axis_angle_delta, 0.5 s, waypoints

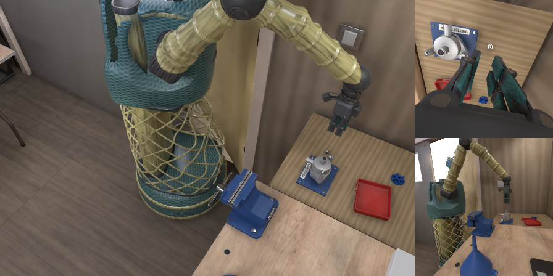R 718 -282 183, 0 1 -100, 44 90 1, 24. Base. Camera 468 -1265 1199, -15 62 -77, 97 23 0

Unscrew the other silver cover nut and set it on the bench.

position: -1.3 -7.5 4.0; rotation: -0.01 0.01 -1.00 53.1
base: 0.0 0.0 0.0
